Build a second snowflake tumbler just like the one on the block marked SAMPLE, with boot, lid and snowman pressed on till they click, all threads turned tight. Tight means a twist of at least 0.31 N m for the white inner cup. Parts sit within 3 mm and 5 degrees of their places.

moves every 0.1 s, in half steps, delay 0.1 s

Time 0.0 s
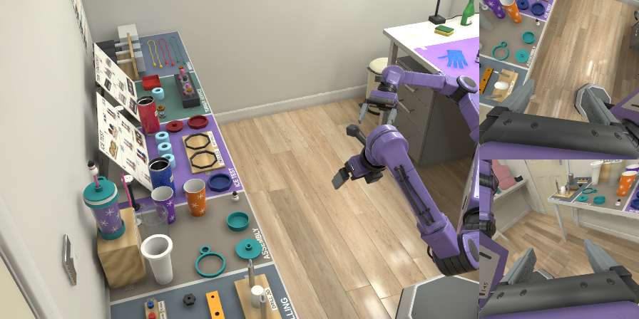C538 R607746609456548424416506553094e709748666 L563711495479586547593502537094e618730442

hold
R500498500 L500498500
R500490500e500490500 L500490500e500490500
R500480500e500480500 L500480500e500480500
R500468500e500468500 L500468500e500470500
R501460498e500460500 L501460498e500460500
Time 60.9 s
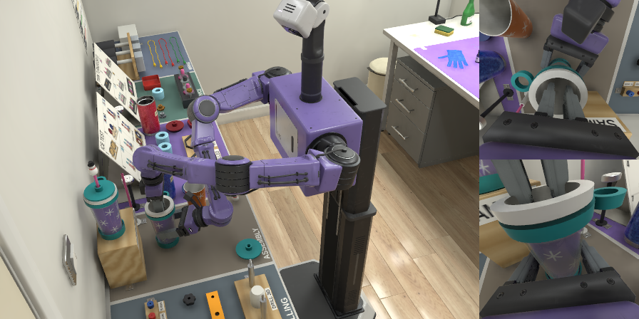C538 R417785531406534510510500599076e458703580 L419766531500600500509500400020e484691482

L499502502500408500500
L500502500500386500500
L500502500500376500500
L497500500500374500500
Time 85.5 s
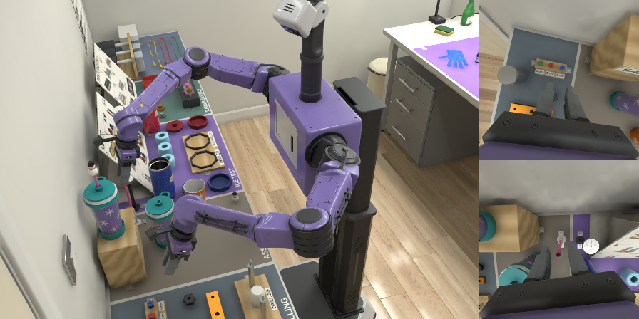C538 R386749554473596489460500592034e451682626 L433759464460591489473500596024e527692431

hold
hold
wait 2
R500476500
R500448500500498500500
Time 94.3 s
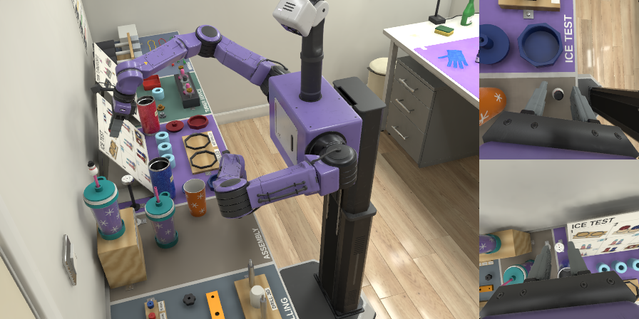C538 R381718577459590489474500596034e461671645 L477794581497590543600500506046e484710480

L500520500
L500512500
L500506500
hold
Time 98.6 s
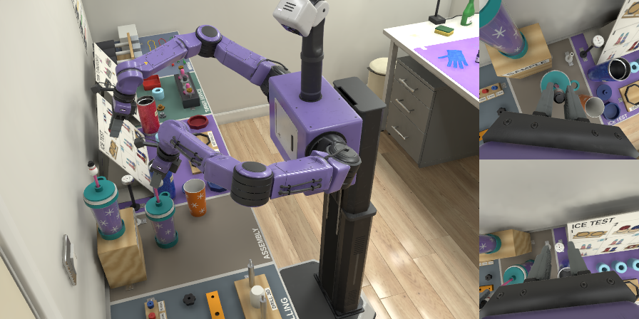C538 R381718577459590489474500596034e461671645 L419736532459590512527500596024e495680460

L486522501
L498526499
L501526498
L501524498
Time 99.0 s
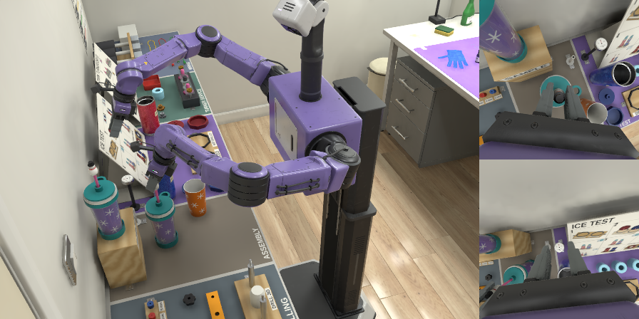C538 R381718577459590489474500596034e461671645 L416740532458590512527500596024e494682462

L498520499
L500508500
L501504498
L500502497
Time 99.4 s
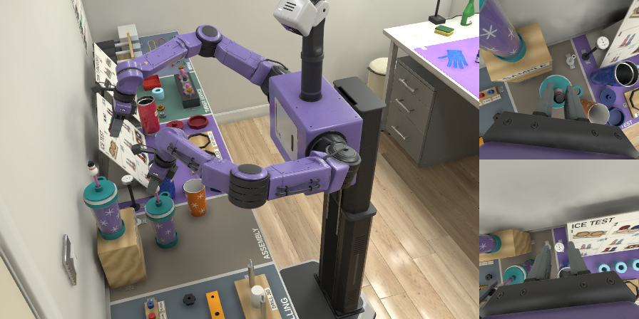C538 R381718578459590489474500596034e461671645 L416742532458590512527500596024e493683462

hold
hold
hold
hold
L500502500498500499522
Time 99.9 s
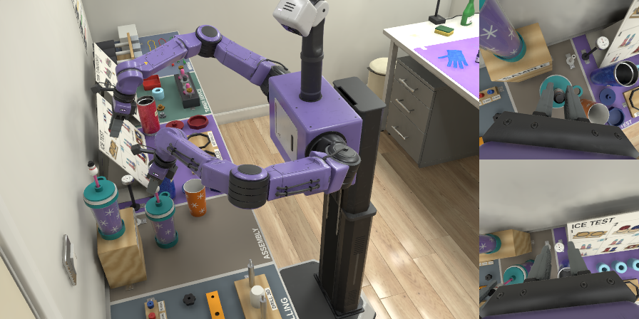C538 R381718578459590489474500596034e461671645 L416742532458590512527500596024e494683462

hold
hold
hold
L501486498
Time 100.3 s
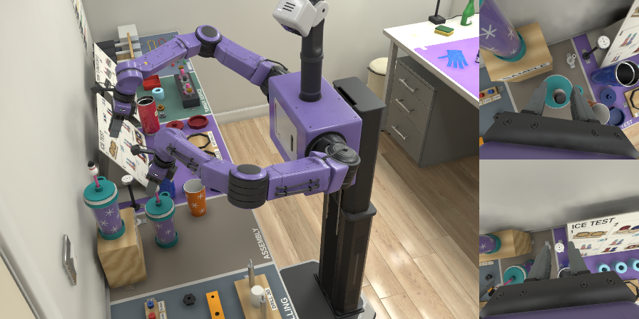C538 R381718577459590489474500596034e461671645 L416742532459590512527500596046e493683462

L501464498
L504430498
L507400498
L521384494
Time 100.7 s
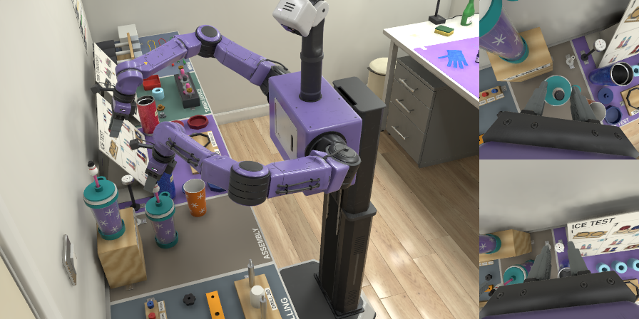C538 R381718577459590489474500596034e461671645 L416735531459590512527500596046e494681462

L537386490
L547406487
L542432488
L528458492500500500534
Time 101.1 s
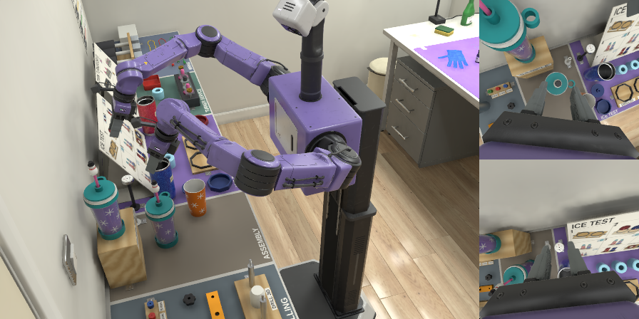C538 R381718578459590489474500596034e461671645 L423716530458590512527500596046e499672460

L517476496
L508486499
L504492498
L503496500
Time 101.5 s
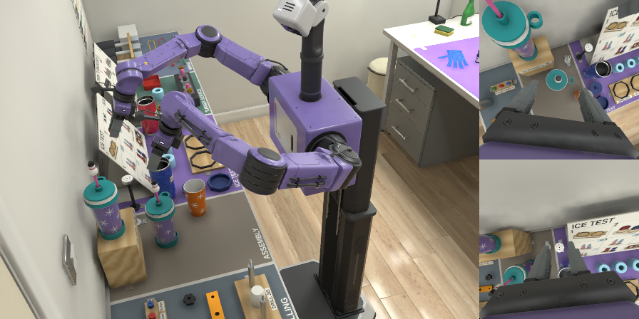C538 R381718577459590489474500596034e461671645 L426711529458590512527500596080e502669458

hold
hold
hold
hold
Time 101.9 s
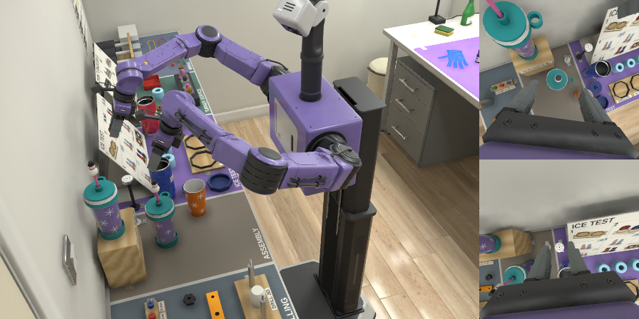C538 R381718577459590489474500596034e461671645 L426711529458590512527500596080e502669458

hold
hold
hold
hold
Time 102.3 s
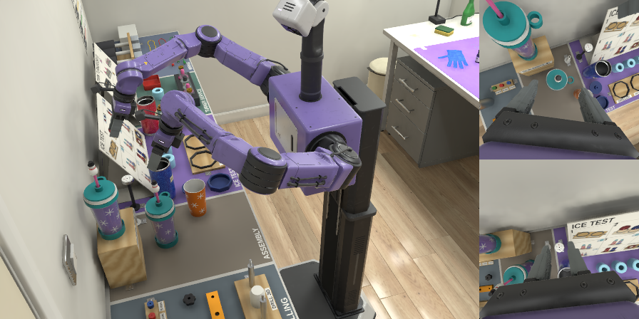C538 R381718577459590489474500596034e461671645 L426711529458590512527500596080e502669458

done
